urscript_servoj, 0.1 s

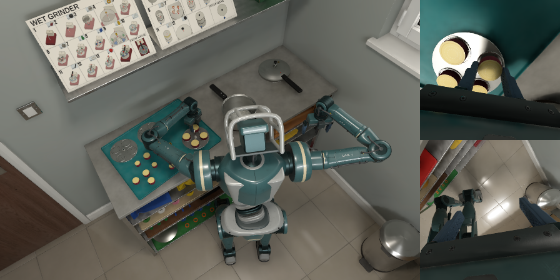R joints 35 103 -16 132 -69 97 -143, 276 -367 194, 0 0 -100, 0 -100 0, 110. L joints 85 52 -89 97 87 -87 98, 481 260 50, -1 0 -100, 79 -61 -1, 45. Torso joints 358. Base. Camera -614 140 1498, 57 2 -82, -7 -100 -7
servoj([0.6146, 1.8038, -0.2836, 2.3003, -1.1987, 1.6918, -2.4917]) # right
rq_move(0) # right
servoj([1.4811, 0.9001, -1.5594, 1.6882, 1.5167, -1.5244, 1.7039]) # left
rq_move(150) # left
set_torso([0.358])
set_base([0.000, 0.000, 0.0000])

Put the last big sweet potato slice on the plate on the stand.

servoj([0.6160, 1.8051, -0.2856, 2.3001, -1.1980, 1.6908, -2.4928]) # right
servoj([1.4721, 0.9012, -1.5598, 1.6896, 1.5091, -1.5137, 1.7041]) # left
rq_move(157) # left
set_base([0.000, 0.000, 0.0001])
